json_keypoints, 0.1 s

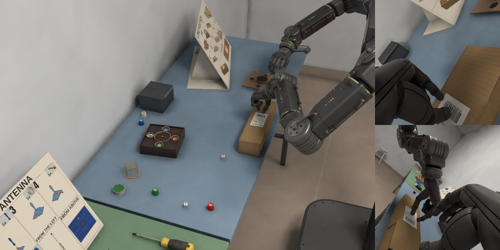R 417 -134 943, 9 55 -83, 13 82 56, 40, tips 13 13 105, 18 65 105, 3 66 105, -11 66 102, -23 67 92. L 449 26 871, 1 -1 -100, -90 43 -2, 5, tips 12 -27 104, 13 -52 106, 5 -37 62, -9 -34 56, -18 -33 50. Base. Camera 170 1531 1920, 29 -75 -60, -94 -35 -3
{"right": {"points": [406.6, -199.7, 1042.2, 413.6, -158.1, 926.0, 421.1, -109.2, 959.2], "thumb": [12.5, 13.3, 104.5], "index": [18.2, 65.5, 105.2], "middle": [2.9, 65.5, 104.8], "ring": [-10.9, 66.3, 102.1], "little": [-22.7, 67.3, 92.1]}, "left": {"points": [447.5, 27.1, 990.7, 438.1, 31.1, 870.5, 460.5, 20.3, 871.0], "thumb": [12.4, -26.7, 104.3], "index": [13.1, -51.5, 105.5], "middle": [5.3, -36.7, 62.3], "ring": [-8.5, -33.5, 56.0], "little": [-17.8, -32.8, 50.3]}, "base": [0.0, 0.0, 0.000]}

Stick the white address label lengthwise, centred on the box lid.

{"right": {"points": [406.6, -199.7, 1042.0, 413.6, -158.2, 925.8, 421.2, -109.1, 959.2], "thumb": [12.7, 13.2, 104.5], "index": [18.1, 65.5, 105.2], "middle": [2.9, 65.6, 104.8], "ring": [-10.8, 65.8, 102.1], "little": [-22.6, 67.5, 92.1]}, "left": {"points": [447.1, 30.5, 995.2, 438.2, 34.2, 874.9, 460.5, 23.6, 875.5], "thumb": [12.5, -27.0, 104.5], "index": [12.4, -52.1, 105.4], "middle": [5.2, -36.6, 62.6], "ring": [-8.6, -33.6, 56.0], "little": [-17.2, -32.8, 49.7]}, "base": [-0.1, 0.0, 0.000]}
